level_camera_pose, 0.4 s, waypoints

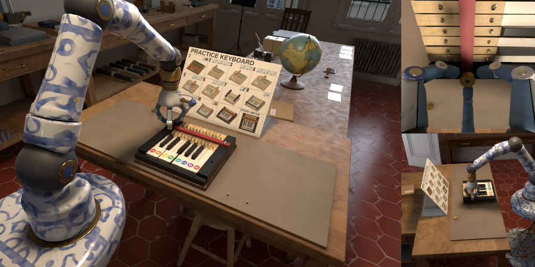R -86 515 839, -1 100 0, -84 0 -54, 32, tips 0 -24 132, 21 12 132, -21 12 132. Base. Camera 585, 3 55 84, 100 -5 0
R479629460499600500416500446032t500500500i500500500m500500500 B500500500

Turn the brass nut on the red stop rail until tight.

R478629460499600500435500424032i500500501
